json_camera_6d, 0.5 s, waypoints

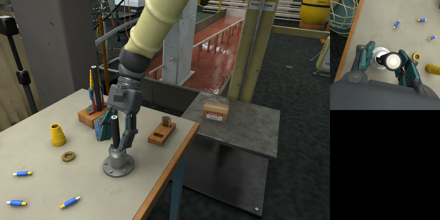R -140 81 623, -26 96 8, -90 -27 35, 60. Camera 513, 4 -85 -53
{"arm": {"position": [-0.140, 0.081, 0.623], "rotation": [-0.358, -0.019, -0.934, -0.898, -0.269, 0.349], "gripper": 0.060}}

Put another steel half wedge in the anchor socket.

{"arm": {"position": [-0.100, 0.017, 0.657], "rotation": [-0.358, -0.017, -0.933, -0.898, -0.267, 0.349], "gripper": 0.060}}
